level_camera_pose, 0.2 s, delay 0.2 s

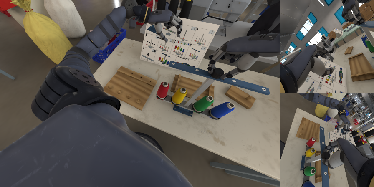R 256 250 226, 1 100 2, -63 -1 78, 24, tips 14 26 124, 24 64 126, 6 65 125, -10 40 61, -21 39 56. L 151 280 477, 60 79 -8, -78 61 13, 44, tips 15 -17 125, 24 -77 125, 6 -76 125, -10 -40 66, -22 -39 60. Base. Head 44 60. Camera 558, 0 87 50, 100 0 0
R564563306501600502437499578024t500500500i500500500m500500500r500500500l500500500 L538570369560579492422561513044t500500500i500500500m500500500r500500500l500500500 B500500500 E500500

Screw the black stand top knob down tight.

R564563307500600502512498599009t504517496i498489497m500493497r500500497l500501497 E499500
